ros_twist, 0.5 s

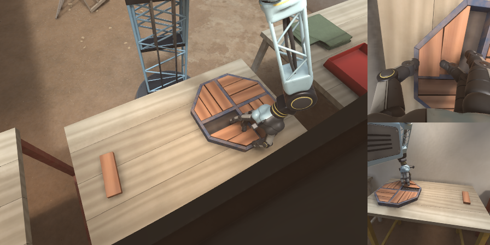R 718 253 858, 1 -24 -97, -96 -26 5, 49, tips 0 -35 176, 30 95 177, 0 37 178, -30 94 176. Base. Camera 983 -105 1586, -47 12 -88, 22 97 1

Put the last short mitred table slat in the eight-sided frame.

twist: {linear: {x: 0.000, y: 0.000, z: 0.000}, angular: {x: 0.00, y: 0.00, z: 0.00}}
gripper: {position: 0.053}
thumb: {thumb_x: 0.000, thumb_y: -0.033, thumb_z: 0.006}
index: {index_x: 0.000, index_y: 0.004, index_z: -0.002}
middle: {middle_x: 0.000, middle_y: 0.048, middle_z: 0.012}
ring: {ring_x: 0.000, ring_y: 0.004, ring_z: -0.002}
cmd_vel: {linear: {x: 0.000, y: 0.000}, angular: {z: 0.000}}
